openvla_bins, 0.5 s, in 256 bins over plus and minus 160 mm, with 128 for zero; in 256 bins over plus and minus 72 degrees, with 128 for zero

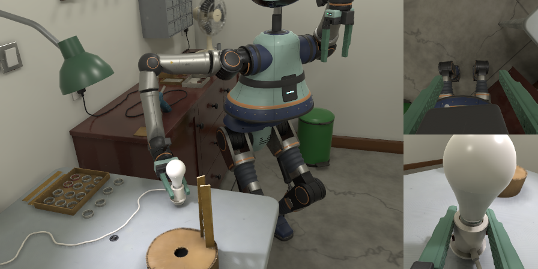R -70 180 1133, 38 62 -69, -92 19 -33, 39. L 411 -244 1129, 5 89 45, -86 26 -43, 80. Camera 719, -6 -89 -45

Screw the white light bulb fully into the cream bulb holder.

179 106 120 117 124 147 94 100 157 126 124 50 104 255
